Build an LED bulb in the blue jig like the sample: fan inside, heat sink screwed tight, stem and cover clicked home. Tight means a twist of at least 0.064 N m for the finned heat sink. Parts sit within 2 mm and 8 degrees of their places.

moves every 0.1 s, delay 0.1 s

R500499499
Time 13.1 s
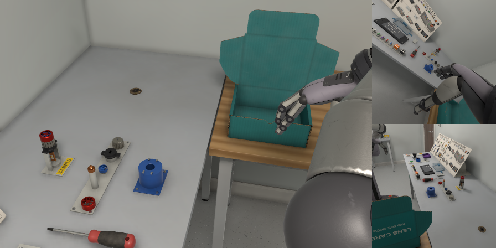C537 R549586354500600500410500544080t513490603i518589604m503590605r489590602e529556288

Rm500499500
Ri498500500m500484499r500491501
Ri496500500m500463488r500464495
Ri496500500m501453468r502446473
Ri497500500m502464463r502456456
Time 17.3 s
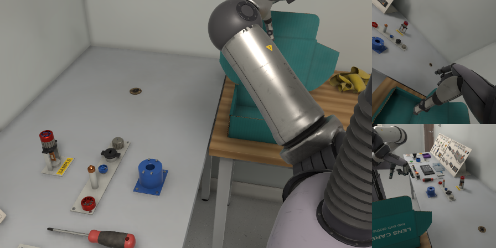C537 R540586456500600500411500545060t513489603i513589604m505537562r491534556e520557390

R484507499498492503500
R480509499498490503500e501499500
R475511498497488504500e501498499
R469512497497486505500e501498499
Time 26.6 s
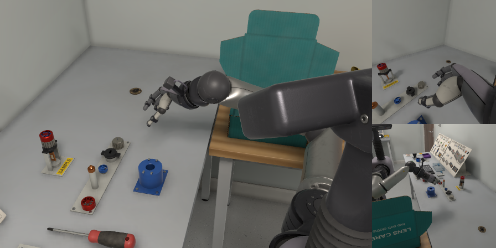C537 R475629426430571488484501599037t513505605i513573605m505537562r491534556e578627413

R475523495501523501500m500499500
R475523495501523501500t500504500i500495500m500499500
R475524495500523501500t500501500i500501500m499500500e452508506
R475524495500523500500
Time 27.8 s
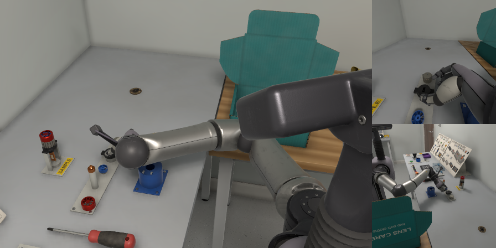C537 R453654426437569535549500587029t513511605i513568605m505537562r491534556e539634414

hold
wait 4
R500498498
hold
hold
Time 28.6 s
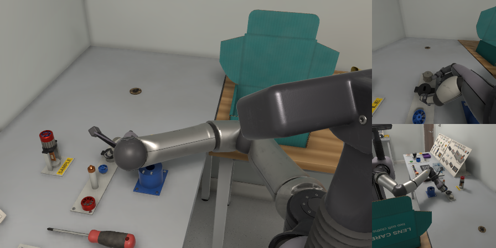C537 R453654426438570536550500587029t513511605i513568605m505537562r491534556e538633414

hold
R497503500
R495507502
R493510503
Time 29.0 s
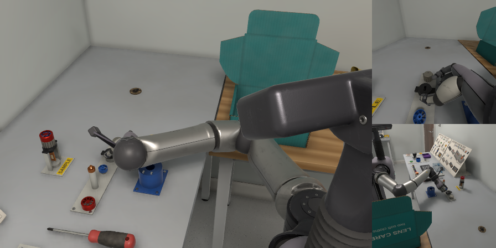C537 R452655426438570535550500587029t513511605i513568605m505537562r491534556e538634414

R493510503
hold
R498503500
hold
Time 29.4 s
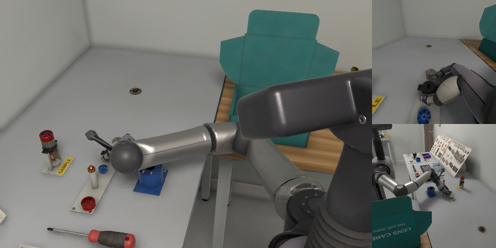C537 R450658427438570535550500587029t513511605i513568605m505537562r491534556e537635413

Rt500505500i500496500
R500499499t500512500i500488500
Rt500509500i500491500
Rt500505499i500496499r500500499
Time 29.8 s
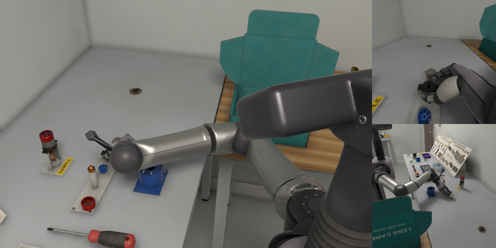C537 R450658427438570535550500587018t513518605i513561605m505537562r491534556e537635413

Rt501508498i501492498m500500497r500500497
Rt501511497i501489497
R500498499
R500494499i501489498m500500497r500500498e500501500
R500489499t500510498r500500498e500500500
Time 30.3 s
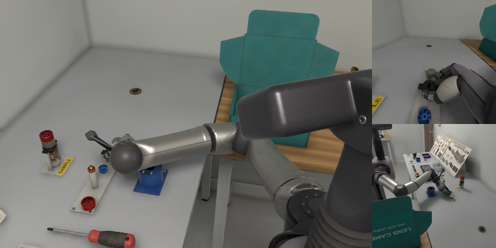C537 R450658427438570535550500587016t513520604i513560605m505537559r491534553e536635413

R500486499m500500497r500500498
R500486499m500500497r500500498
R500490499
Rm500500498r500501498
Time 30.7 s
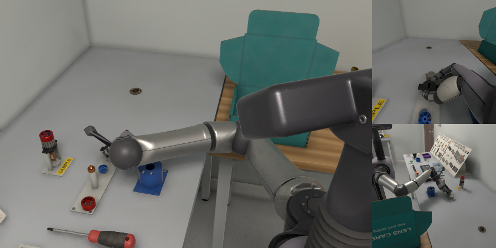C537 R450654427438570535550500587016t513520604i513559605m505537555r491534550e536634413

hold
Rm500501498r500501498
hold
hold
R501494499501496500500r500501499
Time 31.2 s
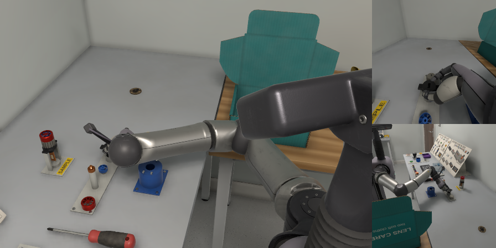C537 R450653427438570535550500587016t513519604i513559605m505538553r491535548e536634413

R503490498501491500500
R507489496500485500500
R512491493500481500500
R515493491500479500500
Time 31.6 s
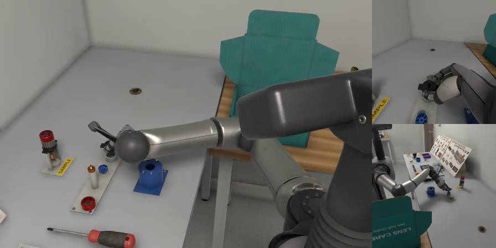C537 R452650426433570526536500593016t513519604i513559605m505538553r491536547e543632415

R516494490500478500500
R517495490500477500500
R517495490500477500500
R517495490500477500500
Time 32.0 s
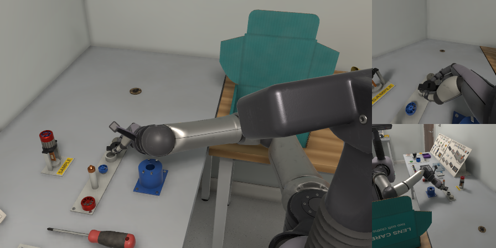C537 R458649422429570508510500599016t513519604i513559605m505538553r491536547e558631417

R516494489500477500500
R516494489500477500500
R516495490500477500500
R516495490500477500500
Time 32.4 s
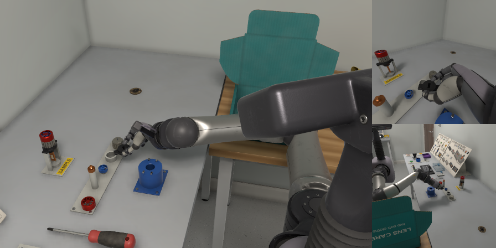C537 R463647418429570488483499599016t512519604i513559605m505538553r491536547e571630415

R516495490500477500500
R515495490500477500500
R515495490500477500500
R515495490499478500500
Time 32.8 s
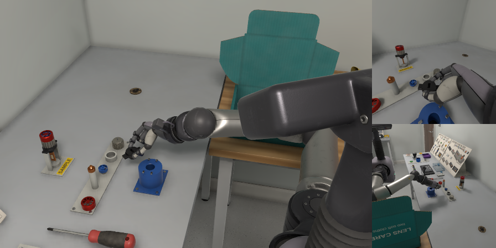C537 R469646414436570469457500590016t512520604i513559605m505538553r491536547e582629412

R515494490499478500500
R515495490500477500500
R514495490500477500500
R514495490500478500500
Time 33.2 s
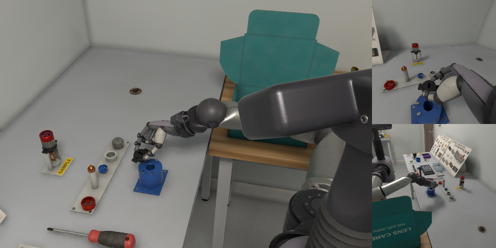C537 R475644410446570453434500575016t512520604i513559605m505538553r491536547e588629410

R513496491500479501500
R510502493500481501500
R506508495500485500500
R502508497500491500500
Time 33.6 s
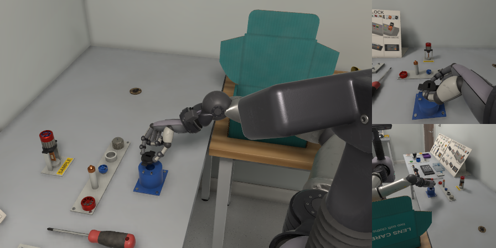C537 R479644408457569442419500559016t512520604i513559605m505538553r491536547e589629409

hold
hold
hold
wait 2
R499501500
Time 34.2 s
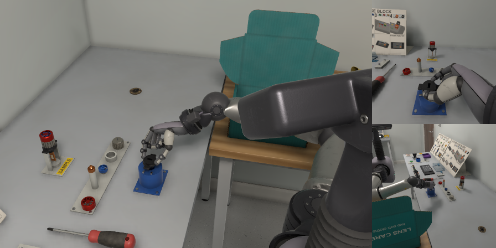C537 R479646407459569440417500556016t512520604i513559605m505538553r491536547e589629409

R499502501
R499505501
R500506500
R500507499
R500506499500499499500
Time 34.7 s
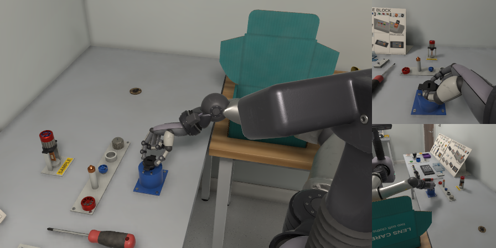C537 R479648408460569440417500556016t512520604i513559605m505538553r491536547e589629409

R499505500500497499500
R499503500500494500500
R498501500500492500500
R498501500500491500500
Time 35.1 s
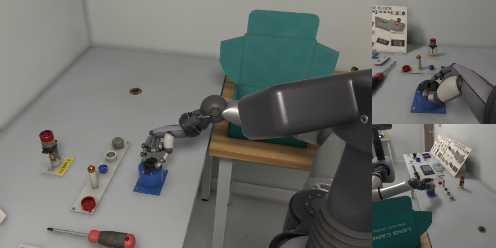C537 R479649408463569439415500552016t513519604i513559605m505538553r491536547e588629410

R498501500500491500500
R499500499500493500500
R500500499500499500500
R501501498500506500500
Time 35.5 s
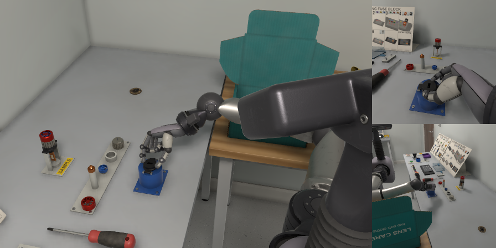C537 R479650408468569435410500544016t513519604i513559605m505538553r491536547e586630410

R501501498500507500500
hold
hold
hold
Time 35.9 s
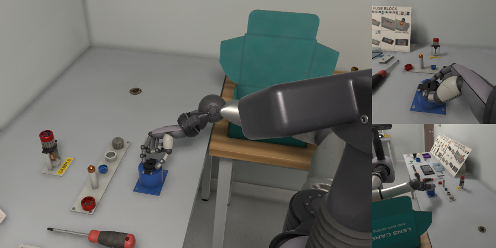C537 R479650408464569437413500549016t512519604i513559605m505538553r491536547e588630410

hold
hold
hold
R499500500
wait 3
Rt501505499i501495499
Rt499500500i499500500
Rt500498500i500502500
Rt500497500i500503500
Rt500497500i500504500
Rt500495500i500505500m500499502r500499502
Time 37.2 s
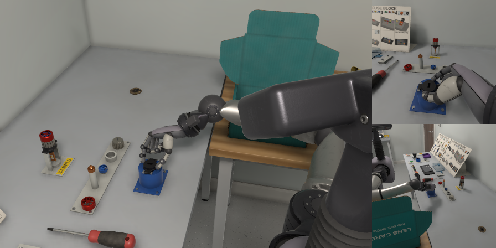C537 R479650408464569437413500550020t513517604i513562605m505538553r491536547e588630410

Rm500500505r500499504
Rm500500505r500498505
Rm500500505r500499505
Rm500499504r500499504
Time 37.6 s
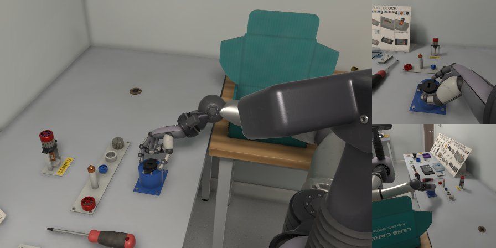C537 R479650408464569437413500550026t512513604i513566605m505538557r491534552e588630410

Rm500499504r500500503
hold
hold
R500493499500504500500m500500501
R499487498500509500500
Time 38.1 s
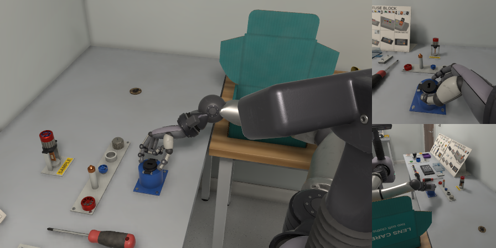C537 R479650408464569437413500550026t512512604i513566605m505537562r491534555e588630410

R495484497500515500500
R489484495500518501500
R483488493499521501500
R479490492499521501500t500504500i500496500
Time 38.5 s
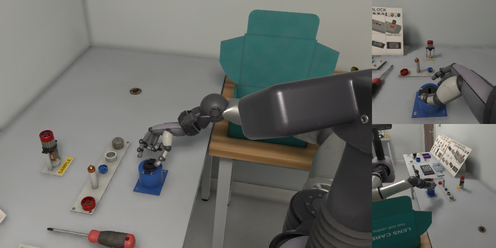C537 R476645408454569444423500564026t512512604i513566605m505537562r491534555e588629410

R477492492499522501500t500505500i500495500
R476492492499522502500t500505500i500495500
R476493492499523502500
R476493492499523502500t501507499i501493499m500500498r500500498e467502511
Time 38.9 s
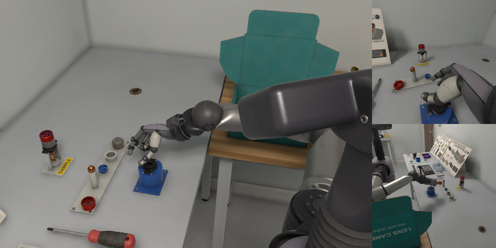C537 R468643406440568457442501582019t513517604i513562605m505537562r491534555e580629413

R475493492500523502500t500501500i500499500m500500499r501500500
R475492492500523502500t500504499i500495499
R475492492500523502500t499498501i499503501m500500501r500500501
R476493491500522502500e449502505
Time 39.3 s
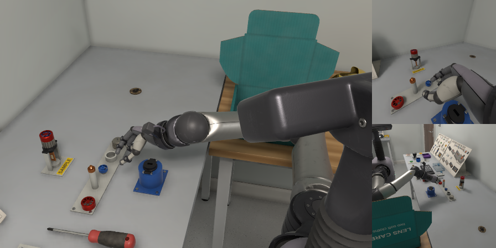C537 R458640403429566477469500595014t513521604i513558605m505536561r492534555e566629416

R476497492500522502500e447504502
R476502493500521502500t500499500e449506499
R479510494500517502500
R484517495500512501500
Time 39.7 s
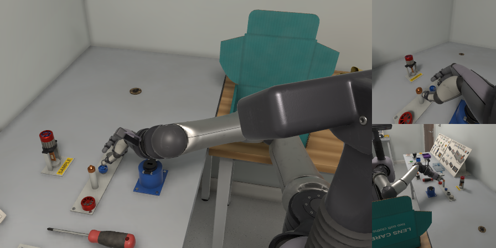C537 R451640402424565493491500600018t512518605i512561606m505536562r492534555e549630416

R490514497
hold
R499502499
hold
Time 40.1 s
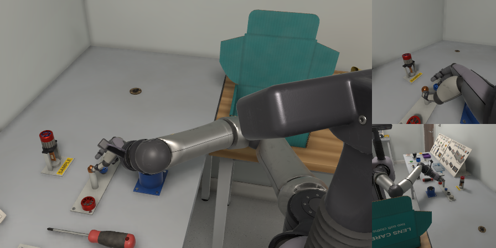C537 R447644402424564499499500600018t512518605i512561606m505536562r492534555e545631415

hold
R498504498
R495508498
R493510498
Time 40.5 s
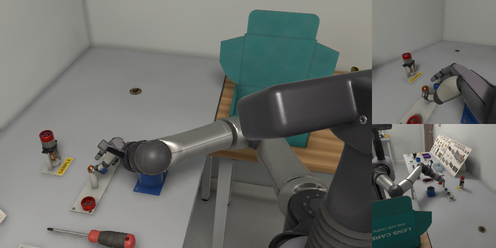C537 R447645401424565499499500600018t512518605i512561606m505536562r492534555e544632415

R492509498
R494506498
hold
hold
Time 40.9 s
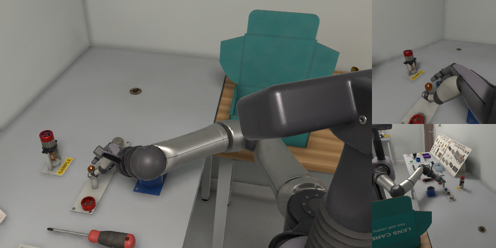C537 R445648401424565499499500600018t512518605i512561606m505536562r492534555e542633415

Rt500505500i500494500
Rt500512500i501488500
Rt501505499i501494498
Rt500502500i500495499
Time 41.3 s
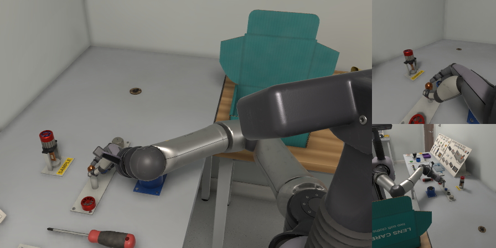C537 R445648401424565499499500600007t512525605i513553606m505536562r492534555e542633415

Rt500502499i500496499
Rt501507499i501492499m500500499r500500499
Rt501512497i502488497m500500497r500500497
Rt501512496i502488496
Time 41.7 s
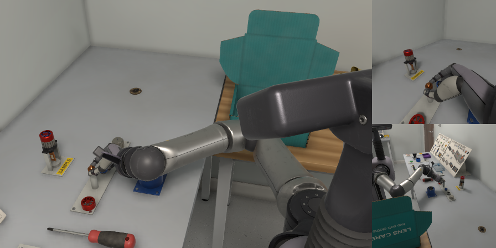C537 R445648401424565499499500600006t513525604i513551605m505537561r492534554e542633415

R500497499m500500497
R500489499m500500497r500500498
R500479499r500500498
R500469499m500500497r500500498
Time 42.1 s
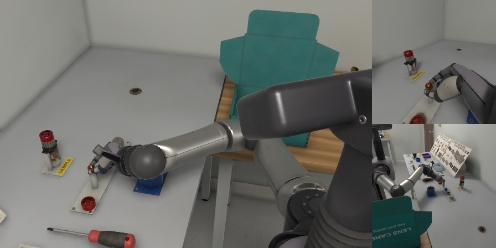C537 R445645401424565499499500600005t512526604i513551605m505537557r492534551e542632415

R501464499
R500465499m500500498r500500498
R500470499m500500498e494491498
R500480499
